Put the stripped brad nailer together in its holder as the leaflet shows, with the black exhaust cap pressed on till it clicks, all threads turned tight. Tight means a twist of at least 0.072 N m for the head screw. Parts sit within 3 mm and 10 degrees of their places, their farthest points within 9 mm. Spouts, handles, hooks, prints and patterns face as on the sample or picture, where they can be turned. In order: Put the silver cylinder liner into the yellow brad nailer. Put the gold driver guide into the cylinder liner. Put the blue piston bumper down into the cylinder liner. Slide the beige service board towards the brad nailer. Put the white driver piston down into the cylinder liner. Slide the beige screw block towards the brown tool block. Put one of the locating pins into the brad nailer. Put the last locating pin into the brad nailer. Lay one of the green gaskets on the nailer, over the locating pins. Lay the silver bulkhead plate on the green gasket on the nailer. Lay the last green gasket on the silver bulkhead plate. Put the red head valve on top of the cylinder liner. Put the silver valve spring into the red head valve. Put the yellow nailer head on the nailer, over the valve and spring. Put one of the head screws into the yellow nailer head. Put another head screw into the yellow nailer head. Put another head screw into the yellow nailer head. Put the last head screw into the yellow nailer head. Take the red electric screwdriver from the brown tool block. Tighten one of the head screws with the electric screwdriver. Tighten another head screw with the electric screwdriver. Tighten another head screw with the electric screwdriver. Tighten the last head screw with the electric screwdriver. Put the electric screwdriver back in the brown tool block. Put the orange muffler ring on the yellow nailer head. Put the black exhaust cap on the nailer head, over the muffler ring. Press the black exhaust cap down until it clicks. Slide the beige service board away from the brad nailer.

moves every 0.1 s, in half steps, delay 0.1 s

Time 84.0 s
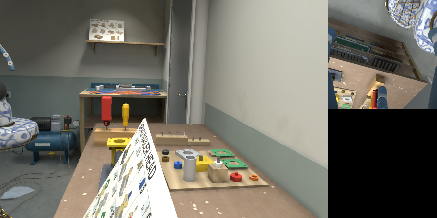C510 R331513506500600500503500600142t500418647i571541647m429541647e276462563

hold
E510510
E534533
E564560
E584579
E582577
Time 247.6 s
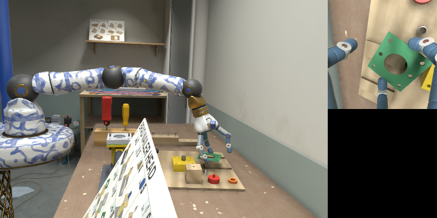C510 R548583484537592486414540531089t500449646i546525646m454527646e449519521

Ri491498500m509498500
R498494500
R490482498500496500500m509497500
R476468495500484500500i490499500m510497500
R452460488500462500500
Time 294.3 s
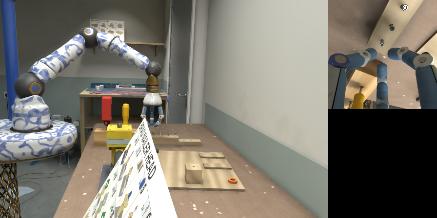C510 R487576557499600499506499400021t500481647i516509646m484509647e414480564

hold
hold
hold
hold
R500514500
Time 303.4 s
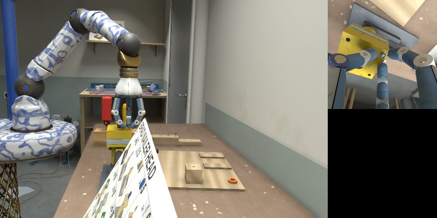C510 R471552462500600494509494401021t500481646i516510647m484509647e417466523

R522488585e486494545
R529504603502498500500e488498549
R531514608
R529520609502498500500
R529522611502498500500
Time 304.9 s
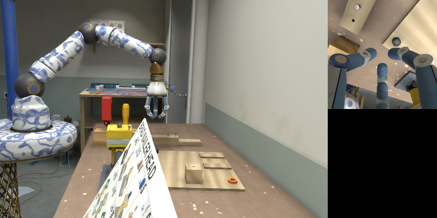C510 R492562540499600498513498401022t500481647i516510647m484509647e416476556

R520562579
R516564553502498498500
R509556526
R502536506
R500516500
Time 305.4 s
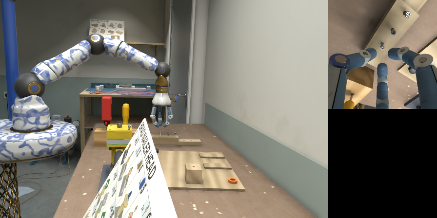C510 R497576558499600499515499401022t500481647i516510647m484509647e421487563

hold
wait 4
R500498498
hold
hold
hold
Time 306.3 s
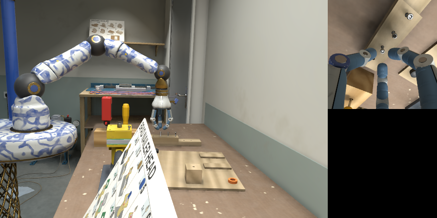C510 R497578558500600499515499401022t500481647i516510647m484509647e421487563

R498486492t500504500i498498500m503498500
R495472482t500504498i496498498m504498498
R488462455t500511495i487493494m513493494
R483460431t500502499i498499499m502499499
R478462413500502500500t500506498i493496497m507496497
R474462403t500496502i505502503m494503503e487464467
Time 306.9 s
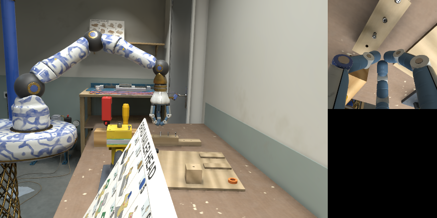C510 R494571547500600499515499401005t500488644i509505644m492505644e418479557

R473464399500502500500t500501500i498499500m502499500
R473466399500502502500t500496502i505503503m495503503
R473468397i503502502
R473468397498502502500m496502502
R473468399500504500500
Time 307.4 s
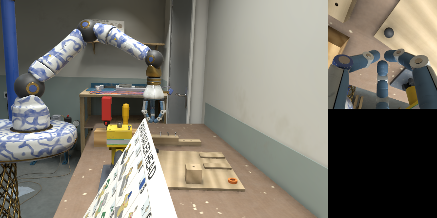C510 R488563524500600500513500401011t500486646i512507646m489506646e416472549

R473468399
R473468397
R473468397498502500500
R475468399e504492462
R475470399498502502500
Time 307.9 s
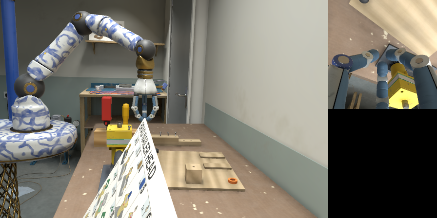C510 R480554495501600500510500401014t500485646i513507647m487507647e414466535

R473470397
R473472399500502500500
R474476403
R476486413
R485502437
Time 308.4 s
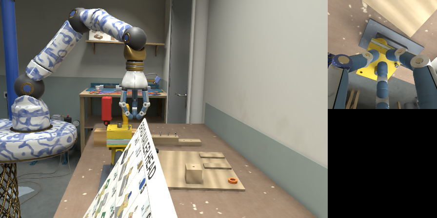C510 R474547471500600500509500400014t500485646i513507647m487507647e416465525

R492514466
R497512486
hold
R500500500498502500500
R500500500
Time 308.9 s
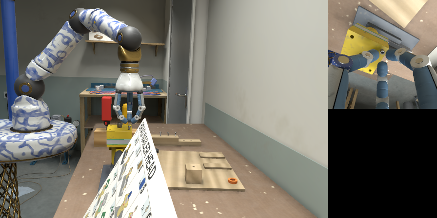C510 R471549462500600500509500400014t500485646i513507647m487507647e418467520

hold
R500502500
R500512500
R500520500
R500522500
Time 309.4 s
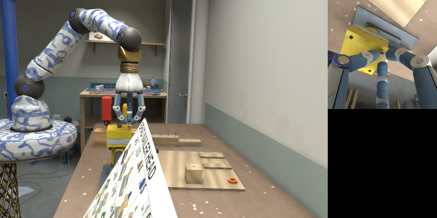C510 R471550462500600499508499400014t500485646i513507647m487507647e418467521

R500518500
R500510500
R500504500
hold
hold
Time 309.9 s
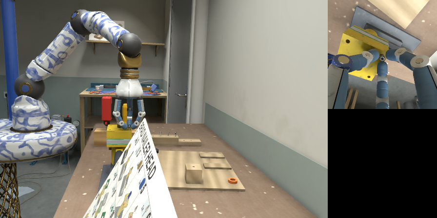C510 R471554462500600499508499400014t500485646i513507647m487507647e419468521

Rt500502500i498499500m503498500
Rt500501500i498499499m502499499
Rt500504498i494496497m507496497
Rt500503500i497498500m502499500
Rt500502499i497498499m503498499
Rt500504498i495497497m505497497
Rm506496496
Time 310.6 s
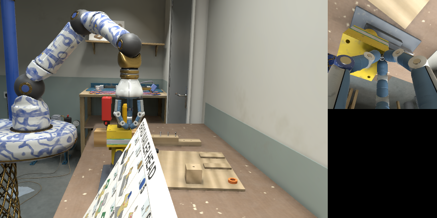C510 R471553462500600499508499400007t500488646i510506646m491505646e419468521

R496500498t500505498i494497497m506496497
R492500496i495498498
R496500494
R502500496
R506500500i494497497
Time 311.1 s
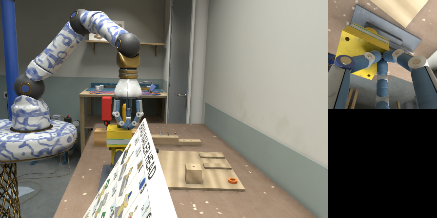C510 R471554461500600499508499400005t500489646i509505646m492505646e419468520

R506498502
R504498504
R500500506
R498500506
R494500504
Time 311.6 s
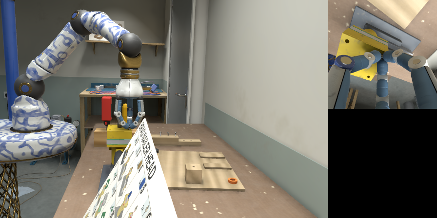C510 R472553462500600499509499400005t500489646i509505645m492505646e419468521

R494500500
R494500498
R496500496
R500500494
R502500498
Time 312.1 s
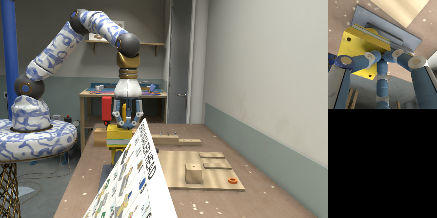C510 R470554462500600499509499400005t500489646i509505645m492504646e419467521

R504500502
Rm504498498
hold
hold
Rt500491502i509505502m491506502
Rt500490502m490506502
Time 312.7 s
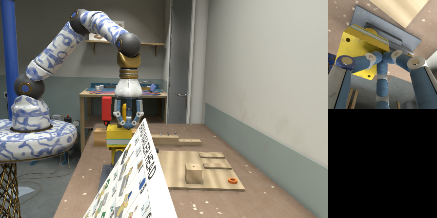C510 R471553462500600499508499400002t500490645i507505644m493504645e419467520

Ri509505502
hold
hold
hold
R500490500
R500474500e498498504
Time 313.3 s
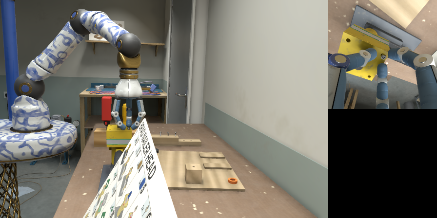C510 R471554462500600499509499400022t500481647i516510646m484509647e419468520

R505466518
R516472553
R524486585500498500500
R527504603
R529514609
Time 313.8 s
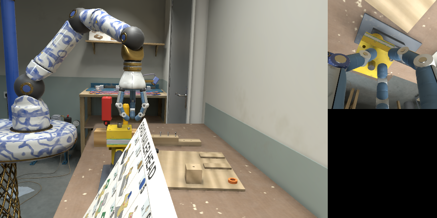C510 R475548474501600499509499400022t500481647i516510647m484509647e415465528

R529520611502498500500
R529522611
R529524611e500512550
R529524611500498500500
R531524612500496500500
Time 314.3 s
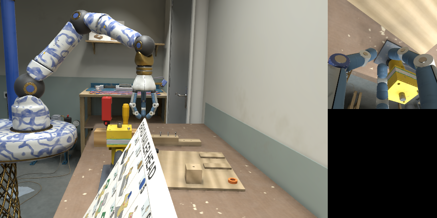C510 R481553500500600500510500401022t500481647i516510647m484509647e414466539

R529522611
R529522609502498500500
R529524609
R531526612502498500500
R529530609
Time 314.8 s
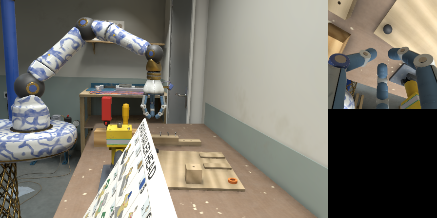C510 R489559528500600499512499401022t500481647i516510647m484509647e415472550

R527536603500498500500e514542547
R524548595e516548545
R520564579502498500500
R514566555502498498500
R507556526
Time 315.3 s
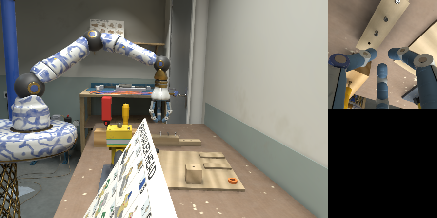C510 R496570554499600499514499401022t500481647i516510647m484509647e419483561

R502534508
R500516500
hold
hold
hold
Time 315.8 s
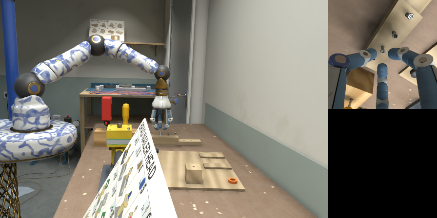C510 R497579558500600500514500401022t500481647i516510647m484509647e421487563

R502514498
R502530498
R502536500
R500530500
R498518500
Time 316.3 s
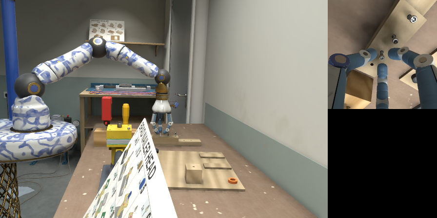C510 R497585558500600500514500401022t500481647i516510647m484509647e423490564

R500506500
hold
hold
R500502500t500503500i498499500m503498500
R500504500t500505500i496497500m505497500
Rt500505500
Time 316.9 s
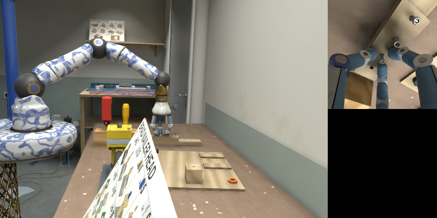C510 R497586558500600500514500401018t500484647i515509647m486508647e423490564

Rt500505500i496497500m505497500
R498500500t500504500i496498500m504498500
Rt500502499i497499499m503498498
Rt500504498i494497497m506497497
R500498500t500501499i499499499m502499499
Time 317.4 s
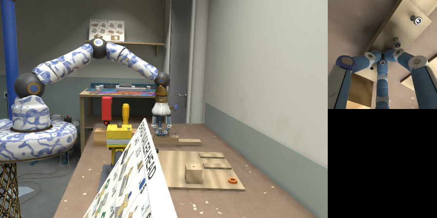C510 R497586558500600500514500401006t500489646i510506646m491505646e423490564

R500488500t500503499i496498498m504498498
R500476500
R500464500
R500458500
R500460500
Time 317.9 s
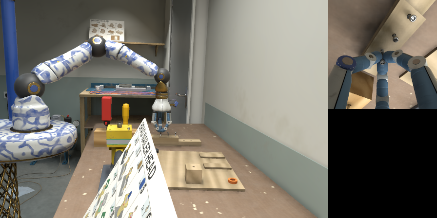C510 R497581558500600500514500401002t500491645i508505645m493504645e422488563

R500466498
R500466496
R498462490
R494456462i498498499e491478488
R489452431
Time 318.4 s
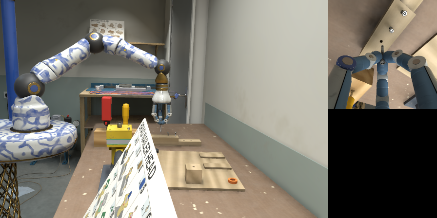C510 R497571556500600500514500401002t500491645i508505645m493504645e420484561

R486452409
R483456399500498502500
R483458395
R483460393
R479462395
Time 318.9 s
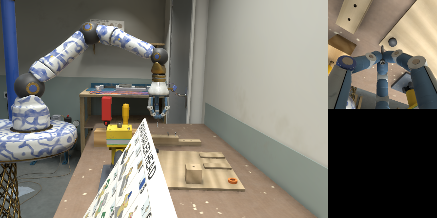C510 R493560532500600500515500401002t500491645i508505645m493504645e417475552

R475462395
R471460397498498500500
R467460398e488476463
R461460400i497499499m502499499e486476463
R454460402e482476461
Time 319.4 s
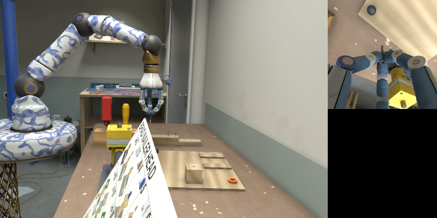C510 R485550505500600500516500401002t500491645i508505645m493504645e415468541

R450460404500498500500e480476461
R446462407
R444462409
R440464411
R438470411498498502500
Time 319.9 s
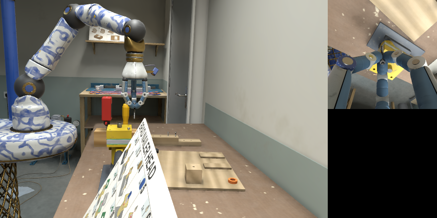C510 R470539478500600500517500402002t500491645i508505645m493504645e408460528

R436478411
R442502417
R451524432
R470536457
R487538481
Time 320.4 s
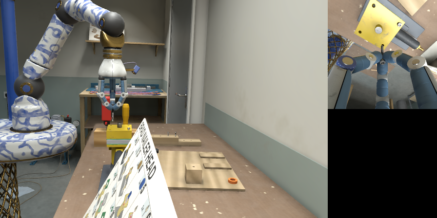C510 R457540461500600500518500402002t500491645i508505645m493504645e405458521

R498524496
hold
hold
Rt500502499
R500500502
hold
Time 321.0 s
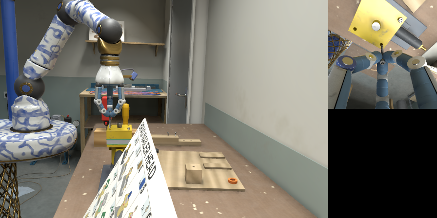C510 R456544459500600500518500402002t500491645i508505645m493504645e407459520

R498500502500500498500i498498498
R498504504498500494500
R498506504498500494500
R498504502i498498499
R500504498
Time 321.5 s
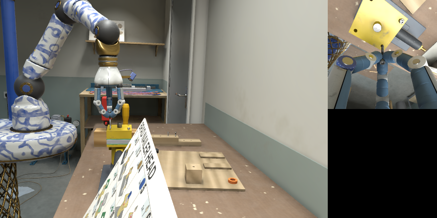C510 R456545460503600499518498402002t500491645i508505645m493504645e405458521

R500504498
R498504500
R498506500
R500506500
hold
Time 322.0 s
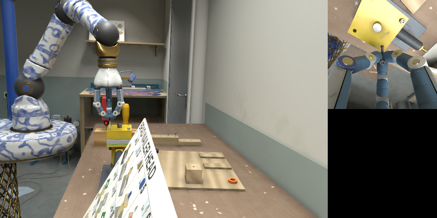C510 R456546460503600499518498402002t500491645i508505645m493504645e405458521

hold
hold
R500510500
R500520500502500502500
R500528498
R500528498500500502500
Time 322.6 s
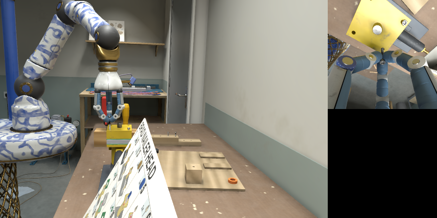C510 R456549460502600500518499402002t500491645i508505645m493504645e407459520

R500524500
R500518500
R500512500
hold
R500500500
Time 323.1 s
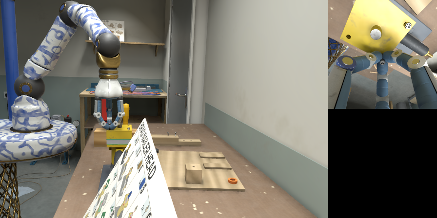C510 R456554460501600499519499402002t500491645i508505645m493504645e409460520

hold
Ri498499499m501499500
Rt500501500i499500500
Rt500499500i501500500m499500500
Rt500498500i501501500m499501500
Rt500498500i502501500m498501500
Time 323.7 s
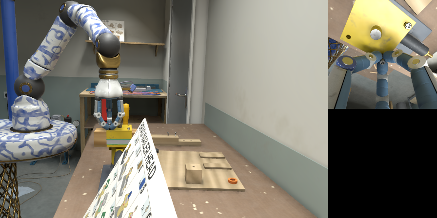C510 R456554460501600499519499402003t500490646i509505645m493504645e409460520

Rt500497500i503501500m498502500
Rt500494500i505503500m494504500
Rt500494501i505503501m494504501
Rt500495501i504503501m494503501
Ri503502501
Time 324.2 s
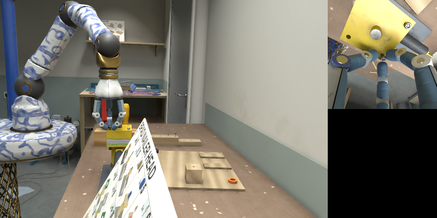C510 R456554460501600499519499402017t500483646i514508646m486508646e409460520

R500496500
R500482500
R502468504
R515458529500496500500
R529460559500490500500e481490529
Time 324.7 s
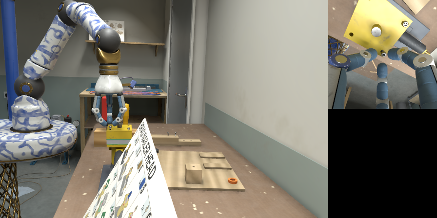C510 R456550460501600499519499402020t500482647i516509646m484509646e408460520

R542478584500486500500
R550498598500482500500
R553514603500478500500
R553520605500476502500
R551524604502474502500
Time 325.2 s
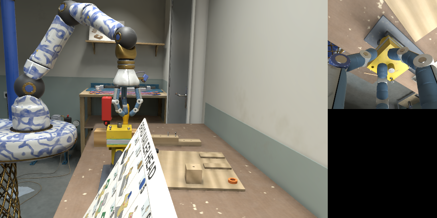C510 R468547483501600499534498406020t500482647i516509646m484509646e405458529

R551524602502474500500
R551524602502472500500
R551524602500472500500
R553524603500472500500e524528541
R551524602502472500500e526532541
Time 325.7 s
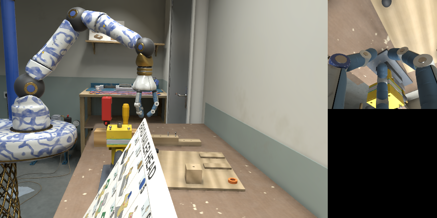C510 R482554510500600499556499417020t500482647i516509646m484509646e410463537

R551524602502472500500
R551524602500472500500
R551524602500474500500
R549528602502474500500
R549534600502476498500
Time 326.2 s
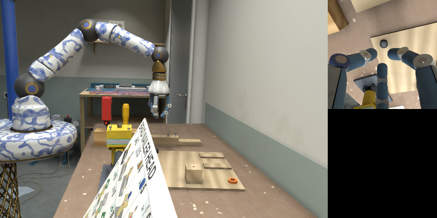C510 R495560536499600499574500433020t500482647i516509646m484509646e417473547

R548544594502478498500
R540556580502482500500
R533566562502484500500
R520562537
R509548516502496498500
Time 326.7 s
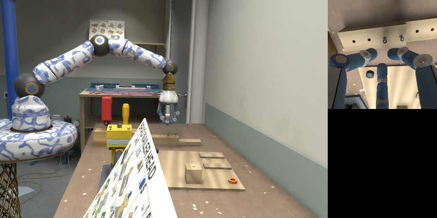C510 R506575558498600499585501447020t500482647i516509646m484509646e429490555

R502526502
hold
hold
hold
R496486492t500501500m501500500
